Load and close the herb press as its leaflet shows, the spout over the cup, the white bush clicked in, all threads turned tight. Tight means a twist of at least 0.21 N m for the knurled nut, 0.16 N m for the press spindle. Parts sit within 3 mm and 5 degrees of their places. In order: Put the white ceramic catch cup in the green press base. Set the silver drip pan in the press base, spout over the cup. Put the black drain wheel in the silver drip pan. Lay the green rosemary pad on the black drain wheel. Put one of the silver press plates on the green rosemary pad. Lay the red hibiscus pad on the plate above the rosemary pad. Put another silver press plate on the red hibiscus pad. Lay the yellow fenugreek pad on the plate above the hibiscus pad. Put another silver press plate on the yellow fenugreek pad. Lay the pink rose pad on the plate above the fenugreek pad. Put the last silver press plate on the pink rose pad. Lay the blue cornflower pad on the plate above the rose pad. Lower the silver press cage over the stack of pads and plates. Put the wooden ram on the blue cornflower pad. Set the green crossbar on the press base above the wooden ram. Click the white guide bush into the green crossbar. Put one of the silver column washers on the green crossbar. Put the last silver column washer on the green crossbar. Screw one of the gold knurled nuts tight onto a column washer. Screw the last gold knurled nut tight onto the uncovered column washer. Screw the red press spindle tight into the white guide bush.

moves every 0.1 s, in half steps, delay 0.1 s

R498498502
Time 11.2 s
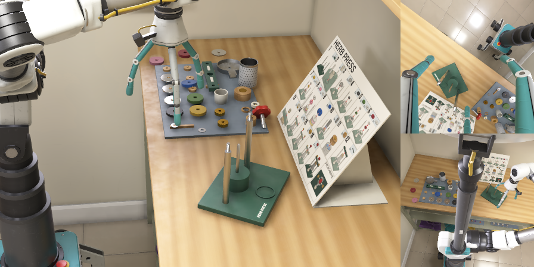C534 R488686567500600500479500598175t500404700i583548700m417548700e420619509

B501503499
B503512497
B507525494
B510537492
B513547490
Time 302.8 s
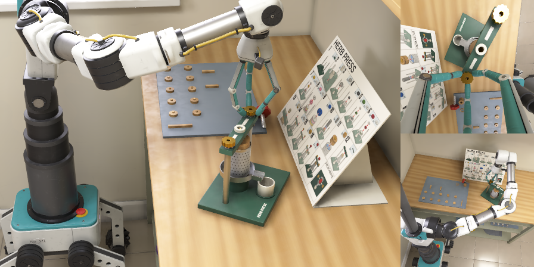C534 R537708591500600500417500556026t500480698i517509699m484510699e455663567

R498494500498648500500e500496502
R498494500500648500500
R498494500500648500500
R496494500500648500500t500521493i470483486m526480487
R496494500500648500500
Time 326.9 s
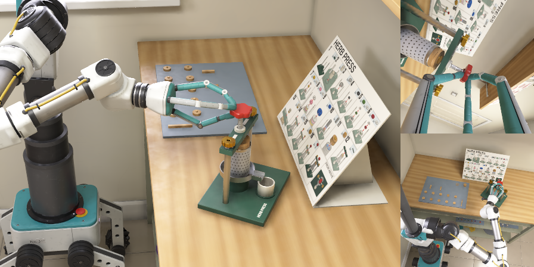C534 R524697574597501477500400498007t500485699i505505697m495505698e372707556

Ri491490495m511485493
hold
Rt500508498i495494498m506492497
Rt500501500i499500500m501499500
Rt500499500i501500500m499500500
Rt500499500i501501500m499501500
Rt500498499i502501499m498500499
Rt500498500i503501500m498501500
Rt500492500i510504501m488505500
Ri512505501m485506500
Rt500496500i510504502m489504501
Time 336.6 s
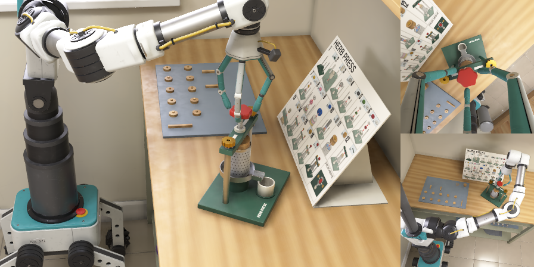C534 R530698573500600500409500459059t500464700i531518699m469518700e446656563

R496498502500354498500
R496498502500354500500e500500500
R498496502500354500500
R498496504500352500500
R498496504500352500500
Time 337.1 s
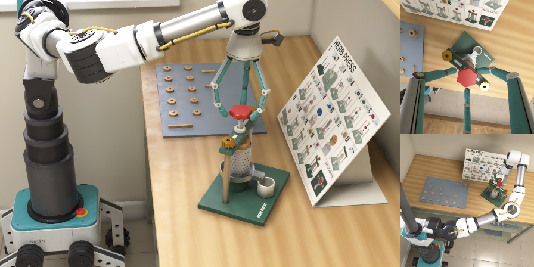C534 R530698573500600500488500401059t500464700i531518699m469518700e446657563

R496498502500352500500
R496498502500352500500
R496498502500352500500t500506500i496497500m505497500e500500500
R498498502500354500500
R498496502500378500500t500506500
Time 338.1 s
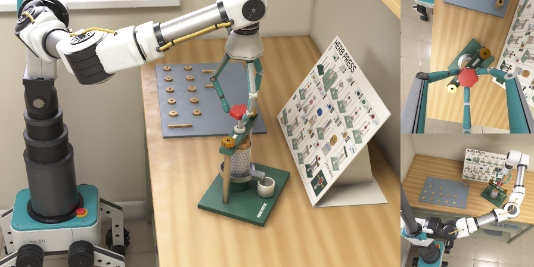C534 R529698573500600500598500479048t500471700i527516699m473514700e447657563

hold
R498496504500508500500
R498498504500546500500
R498498504500590500500
R498498504500624500500e498500500
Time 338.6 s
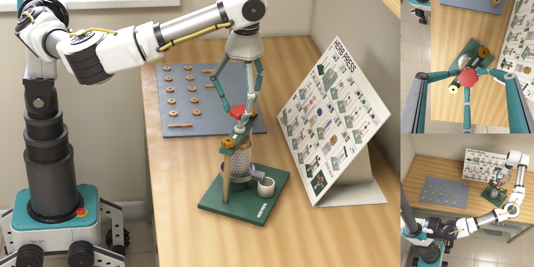C534 R529698573500600500594500467046t500472699i527515699m474514699e447658563

R498498502500638500500
R498498502500644500500
R498498502500646500500
R498498502500648500500
R498498502500648500500e498500500
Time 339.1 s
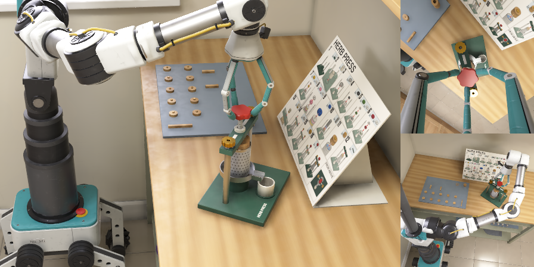C534 R529698574500600500527500404046t500472699i527515699m474515699e447657563

R498498502500648500500i475488493
R498498500500648500500
R496498500500648500500
R496498500500648500500e500498500
R496498500500648500500
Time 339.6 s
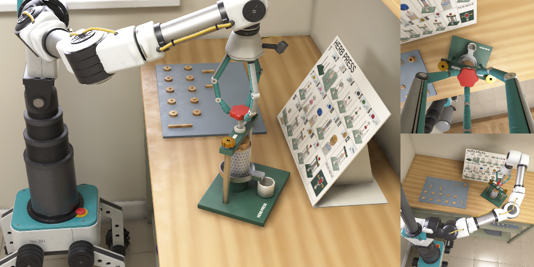C534 R530698574500600500430500428046t500472699i527515699m474514699e446657563

R496498500500646500500
R496498502500646500500
R494498502500648500500i475489493
R494498502500648500500e500500500
R494498502500648500500
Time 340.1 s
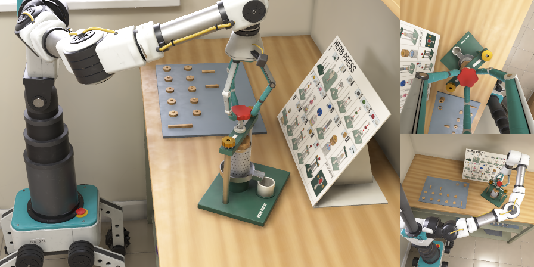C534 R530699573500600500406500533046t500472699i526515699m474514699e446657563

R494498502500648502500
R494498502500646502500
R494498504500646500500e504494502
R494498504500646500500
R494498504500648500500
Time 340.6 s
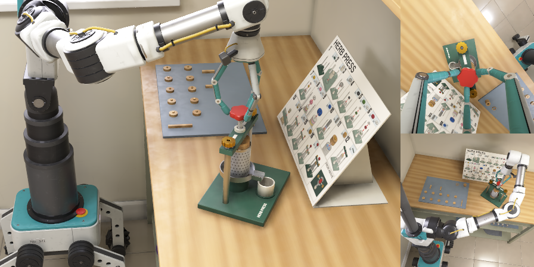C534 R530699573500600500480500598046t500472699i526516699m474514699e446656563

R496498504500648500500
R496498504500648500500
R496498506500648500500
R496498504500646500500e500498500
R496498504500640500500
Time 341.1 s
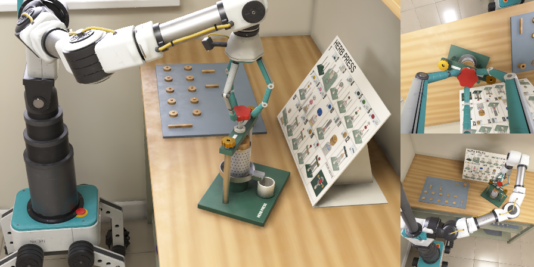C534 R530699573500600500567500574046t500472699i526516699m474514699e446657563

R498498504500602500500
R498498504500550500500t500514496i481491495m520490494
R498496504500478500500t500505499i494497499m507497499
R498496504500418500500t500499500i501500500m499500500
R498498504500378500500t500499500i501500500m499501500
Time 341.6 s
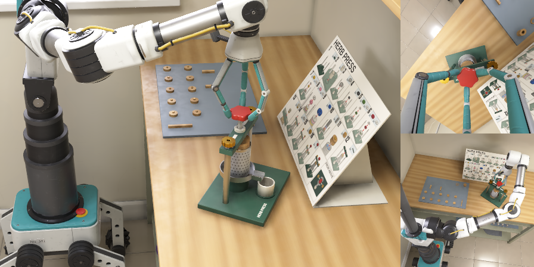C534 R529699573500600500591500541047t500471699i526516699m473514700e446656563

R498498504500360500500t500499500i502501500e502500502
R498498502500354500500t500498500i502501500m500502500
R498496502500354500500t500495500i504502500m497503500
R498496502500354500500t500494500m497503500
R496496502500354500500t500496500m498502500
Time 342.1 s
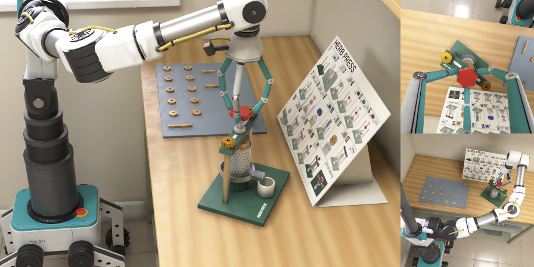C534 R530699573500600500518500598056t500466699i530518699m470517700e446656563

R496496502500352500500i501500500
R496498502500352500500e500500500
R498496502500352498500
R498496504500352498500
R498496504500352498500
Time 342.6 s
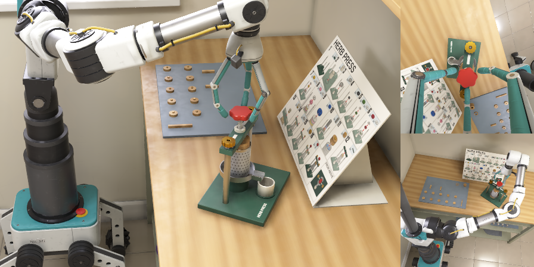C534 R530699573500600500418500557060t500463699i531518699m469518700e446657563

R498498502500354500500
R496498502500354500500e500502500
R496498502500354500500
R496496502500352500500
R498496502500352500500
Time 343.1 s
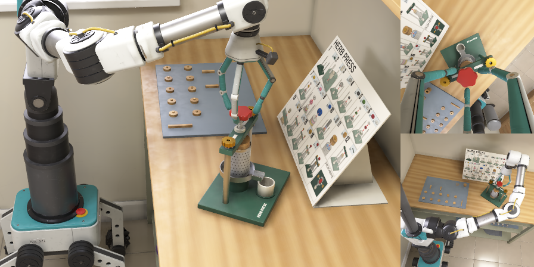C534 R529699573500600500405500469060t500463699i531518699m469518700e446657563

R498498502500352500500
R498498504500352498500e502500500
R496496504500352498500
R496496502500354498500
R496496502500354500500
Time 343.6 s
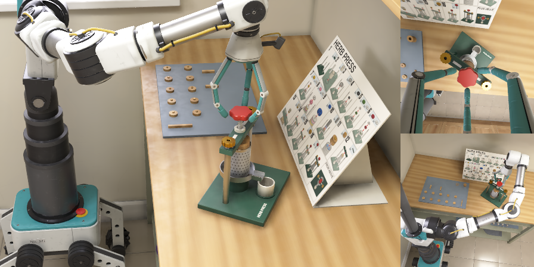C534 R529699573500600500489500401060t500463699i531518699m469518700e446657563

R498498502500354500500
R498498502500352500500e506500502
R498496502500352500500t500502500i498499500m503498500
R496496502500352500500t500504500i496497500m504497500
R496496504500360500500t500504500m504497500
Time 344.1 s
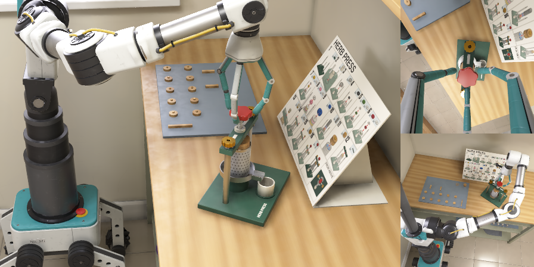C534 R530699573500600500573500432057t500464699i530518699m470517700e446658563

R496498504500398500500t500504500i496497500m505497500
Rt500504500i496498500m505498500
Rt500504500i500499500m501501500
Rt500504501
Rt500503499i494495498m508496498
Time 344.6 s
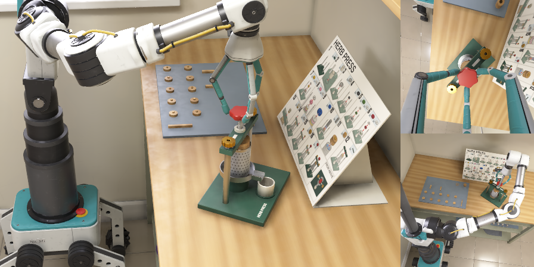C534 R529699573500600500598500480050t500470700i528516700m472516700e446658563

Rt500510497i483491496m519490495
R500498502500524500500t500517494i474486492m527485491
R498496502500568500500t500518495i474487492m527485491e502494502
R498498502500608500500i474488492
R498498502500634500500
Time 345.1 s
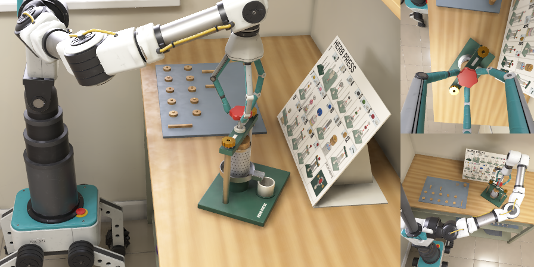C534 R529699573500600500592500461046t500472698i526514699m474515699e447658563

R498498502498642500500i474489492m526485491
R498498502498646500500
R498498502500646500500e498498500
R496498500500648500500
R496498500500648500500
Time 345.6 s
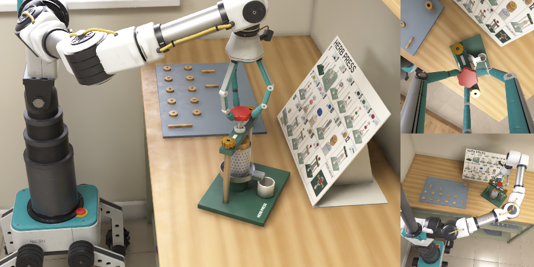C534 R530699574500600500517500401046t500472698i526515699m474514699e446658563

R496498500500648500500i473490492m526485491
R496498500500648500500
R496498502500648500500
R494498502500648500500e500498500
R494498502500648500500
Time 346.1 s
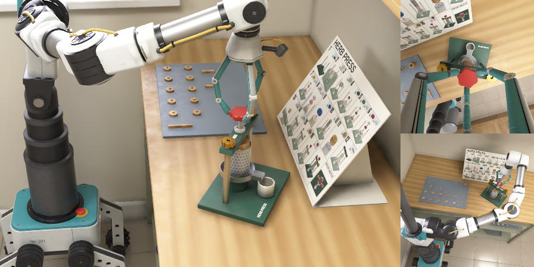C534 R530699573500600500424500435046t500472698i526515699m474514699e446658563

R494498502500646500500
R494498502500646500500
R494498502500646500500
R494498504500648502500e502498502
R494498504500648502500
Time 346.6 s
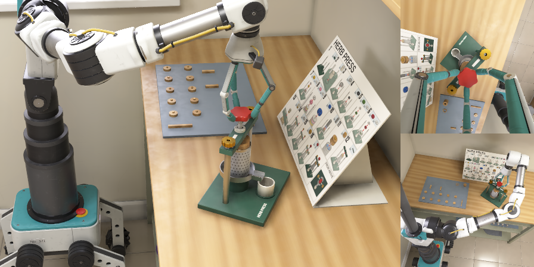C534 R530699573500600500405500532046t500472699i525515699m473513699e446658562

R496498504500648500500i474491492
R496498504500648500500
R496498504500646500500
R496498504500646500500e504496502
R496498504500646500500
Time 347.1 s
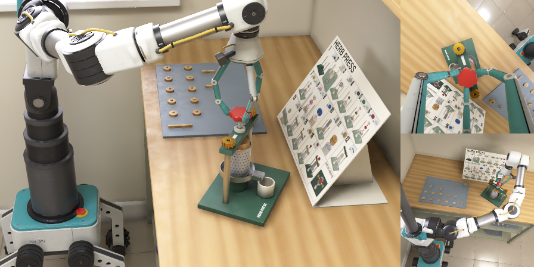C534 R530700573500600500479500598046t500472698i525515699m473513699e446657562

R496498504500648500500m527487491
R498498504500648500500
R498498504500648500500
R498498504500648500500e504496502
R498498504500622500500
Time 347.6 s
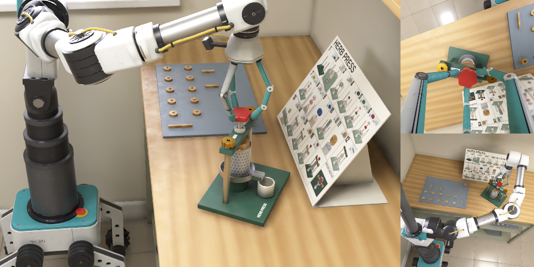C534 R529700573500600500580500560046t500472698i525516699m473514699e446657562

R498496504500578500500
R498496502500514500500t500509498i487495497m514493497
R498496502500446500500t500500499i500500501m501500500
R498496502500396500500t500499500i501500500m499501500
R498498502500368500500t500499500i501501500m499501500
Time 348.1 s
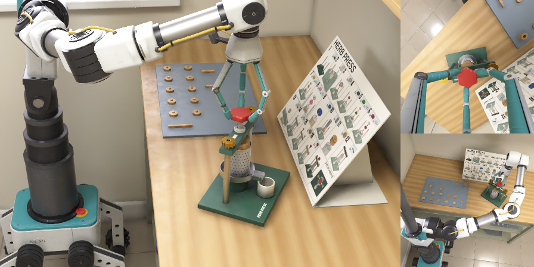C534 R529700573500600500588500548048t500470698i526516700m471514700e446657563

R498498502500356500500t500499500i502501499m499501499
R498498502500354500500t500498500i502501500m498502500e498502500
R498496502500352500500t500495501i504501500m498503500
R498496504500352500500t500495501
R496496504500352500500i503501500m499502500
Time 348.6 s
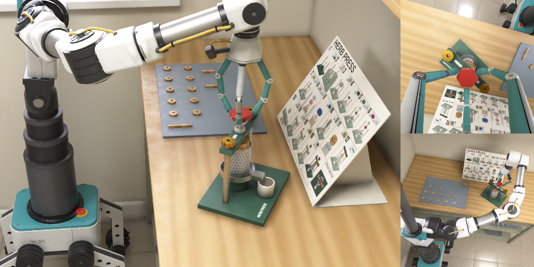C534 R530700573500600500507500600056t500466699i529518699m469517700e446657563

R496498502500354500500
R496498502500354498500i501500500e502498500
R498498502500354498500
R498496502500352500500
R498496504500352500500
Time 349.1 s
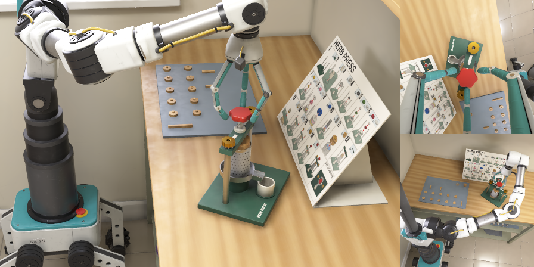C534 R530700573500600500418500557060t500464699i531518699m468518700e446657562

R496496502500352500500
R496498502500352500500
R496496502500354500500e500500500
R498496502500354500500
R498496504500354500500
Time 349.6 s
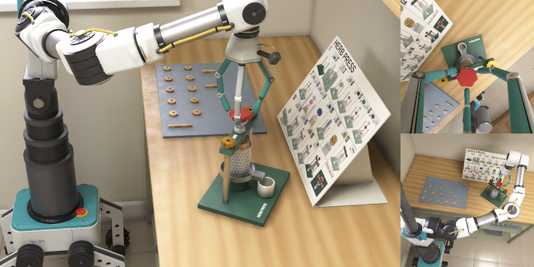C534 R529700573500600500409500458060t500464699i531518699m468518700e446658563

R498498502500352498500
R498498502500352500500
R496498502500352500500e502502500
R496496504500352500500
R498496504500352500500
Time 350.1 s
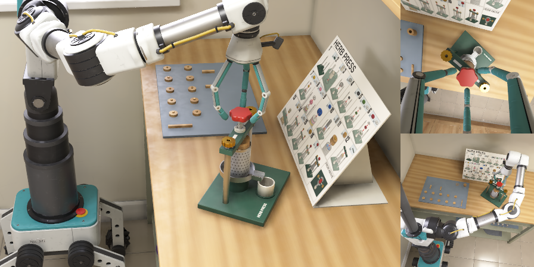C534 R530700573500600500490500401060t500464699i531518699m468518700e446658562

R498496502500354500500
R498498502500354500500
R498498502500354500500t500505500i496498500m505498500e500502500
R496496502500352500500
R496496502500376500500t500505500i496498500
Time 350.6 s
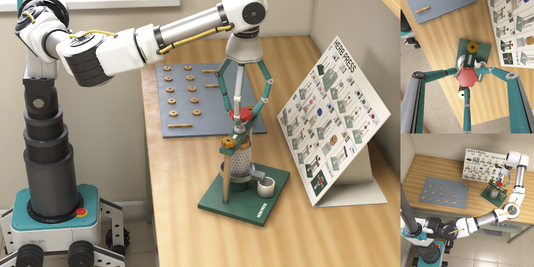C534 R530700573500600500580500440055t500466699i530517699m471517700e446659562

R496496504500422500500t500505500i496498500m504497500
R498498504500462500500t500505500i500499500m504497500
Rt500501500i499499500m502499500
R498498502t500508498i490493497m512495497
Rt500515495i480488494m521490493
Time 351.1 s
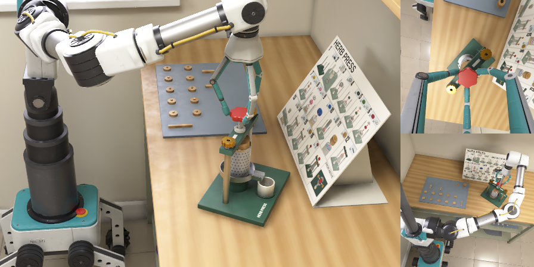C534 R529700573500600500598500481048t500470700i527516699m473515700e446659562

Rt500520494i475485492m527487491
R498496502500508500500
R498496502500546500500t500518495
R498498502500590500500e504496502
R498498504500624500500i475487492m524487492
R498498504500640500500
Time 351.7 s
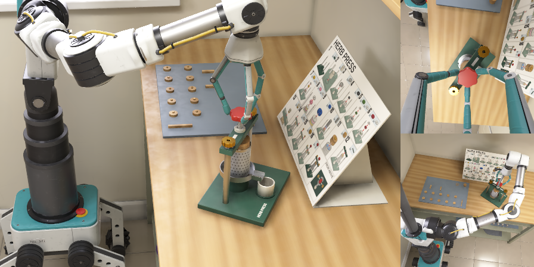C534 R529700573500600500592500461046t500472699i527515699m475515699e446658562

R498498502500644500500
R498498502500646500500
R498498502500648500500e498500500
R498498502500648500500
R498498502500648500500
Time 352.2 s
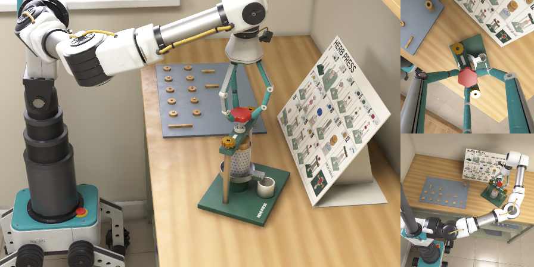C534 R530700574500600500507500400046t500472699i526515699m475515699e446658562

R498498500500648500500
R496498500500648500500e498498500
R496498500500648500500i474488492m525487492
R496498500500648500500
R496498502500648500500
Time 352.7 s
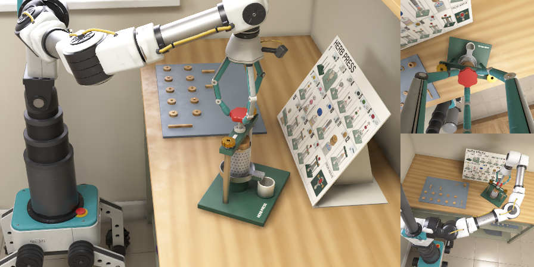C534 R530700574500600500424500435046t500472699i526515699m475515699e446658562

R494498502500648500500
R494498502500646500500e500498500
R494498502500646500500
R494498502500648500500
R494498502500648500500
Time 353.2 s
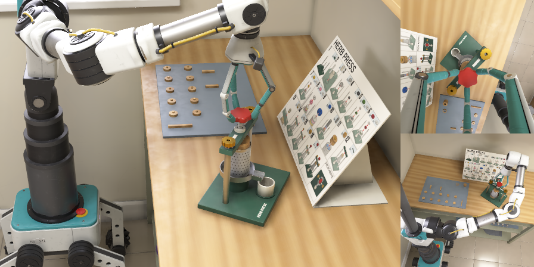C534 R530700573500600500409500541046t500472699i526515699m474514699e446658562

R494498502500648500500
R494498504500648500500e504496502
R494498504500648500500
R496498504500646500500
R496498504500646500500
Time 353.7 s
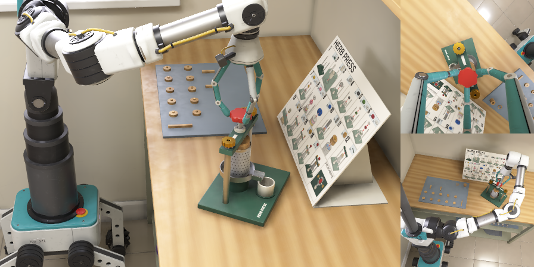C534 R530700573500600500480500598045t500472699i526515699m474514699e445657562

R496498504500646500500m526488491
R496498504500648500500e504496502
R496498504500648500500
R496498504500640500500
R498498504500602500500
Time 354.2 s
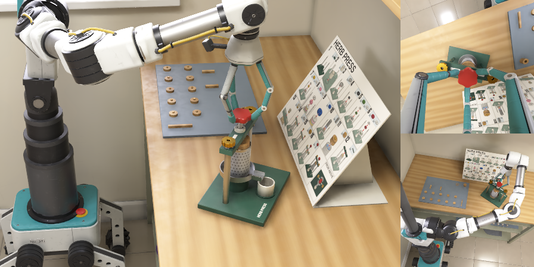C534 R530701573500600500574500568045t500472698i526515699m474515699e445657562

R498496504500550500500t500513497i481491495m520491495
R498496504500478500500t500504499i493497499m507497499
R498496504500420500500t500499500i501500500m499500500
R498498504500380500500t500499500i501500500m499501500
R498498504500364500500t500499500i502501500m499502500e500502500
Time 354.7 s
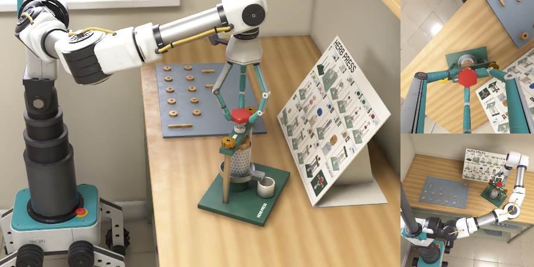C534 R530701573500600500588500548048t500471699i526516699m473514700e446657562

R498498502500358500500t500498500i502501500m499502500
R496496502500356500500t500497500i504502500m498502500
R496496502500356500500t500497500i503501500
R498498502500356500500m498501500
R498498502500356500500t500498500e502498502
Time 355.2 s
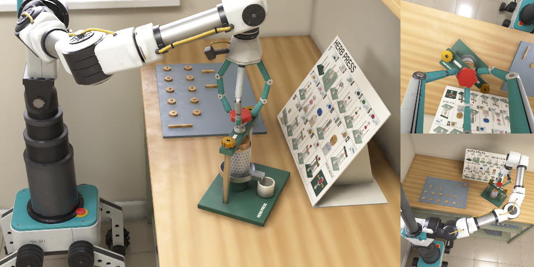C534 R529701573500600500509500600056t500466699i530518699m470517700e446658562

R498496502500356500500m499501500
R498496504500354500500
R496496504500354498500t500499501i501500500
R496498502500356498500
R496498502500356500500
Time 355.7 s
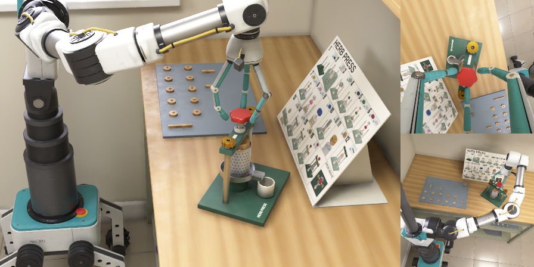C534 R530701574500600500420500560058t500464699i531518699m469518700e446658563

R498496502500356500500e504500502
R498496502500356500500
R498496502500356500500
R496496502500356498500
R498498502500354498500e502500500
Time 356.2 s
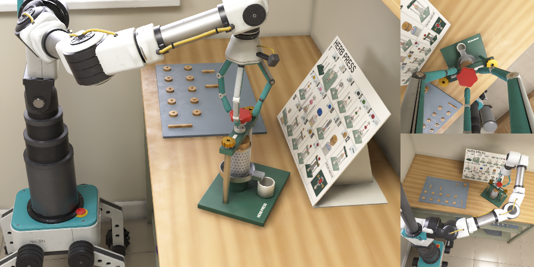C534 R530700573500600500407500464059t500464700i531518699m469518700e446658562

R498498502500354500500t500503500i498499500m502498500
R498496502500356500500t500505500i496498500m504497500
R498496504500364500500t500505500m504497500
R496496502500400500500t500506500i496498500m505498500
R496498502t500506500i496498500m505498500
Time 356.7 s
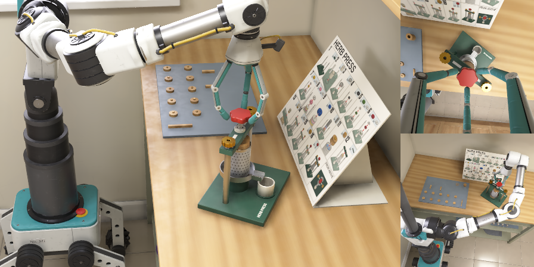C534 R530700573500600500489500401051t500469700i528516699m472515700e446658562

Rt500501500i500500501m501500500
Rt500508498i492494498m509495498
Rt500515495i482488494m518490494
Rt500521493i475484491m525486491
R498498502500522500500i476485492
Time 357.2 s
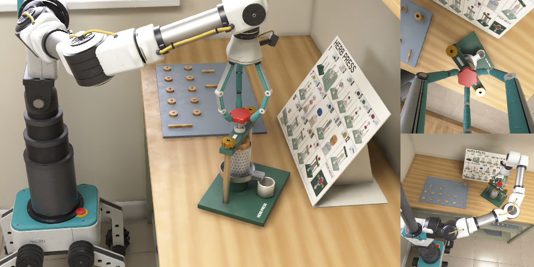C534 R530700573500600500505500400047t500471699i526516699m474514699e446658562

R498498502500562500500t500520495m524487492
R498498502500600500500t500519495e498500500
R498498502500622500500
R498498502500630498500
R496498502500632500500
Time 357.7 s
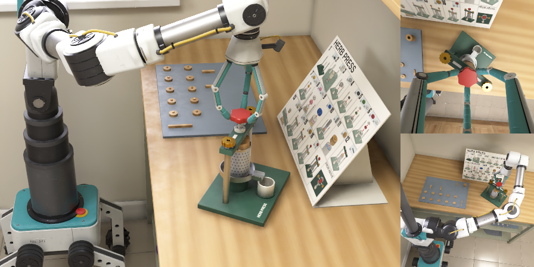C534 R530701574500600500462500408045t500471699i526515699m475514699e446658562

R496498500500634500500e500498500
R496498500500634500500
R496498500500634500500
R496498502500634500500
R496498502500634500500
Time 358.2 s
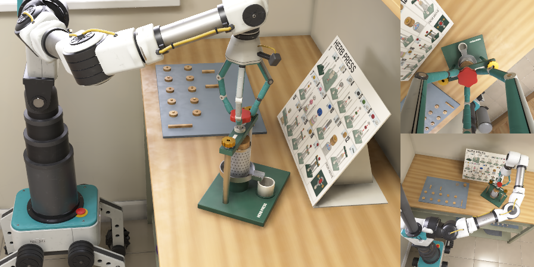C534 R530701574500600500403500476045t500471699i526515699m475514699e446658562

R496498502500634500500e498498500
R494498502500634500500
R494498502500634500500
R494498502500618500500
R494498502500588502500
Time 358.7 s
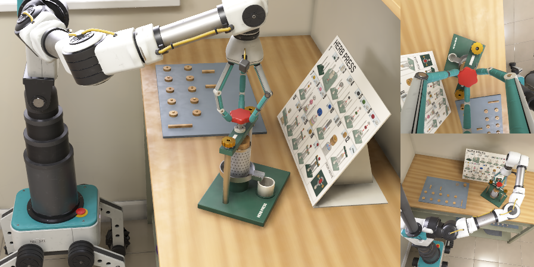C534 R530701573500600500430500571045t500471699i526515699m475514699e445658562

R494496502500562502500
R494496502500546502500
R494496504500538500500
R494498504500536500500
R494498504500536500500
